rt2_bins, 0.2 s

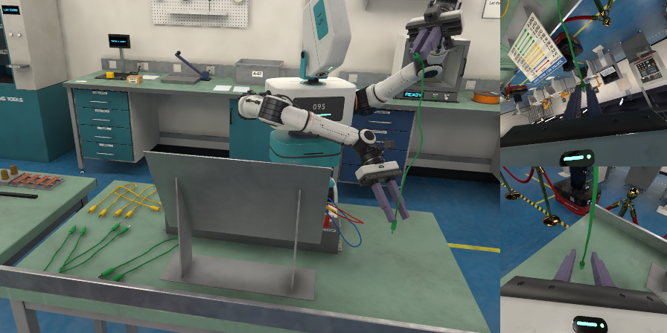R 622 74 142, 76 12 -64, 15 -99 -1, 38. L 640 32 604, 63 -66 -41, 77 59 23, 12. Base. Camera 1521 -591 725, -89 22 -39, 23 97 3

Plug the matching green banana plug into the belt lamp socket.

0 120 125 117 128 128 128 195 128 128 128 128 128 128 255 128 128 128
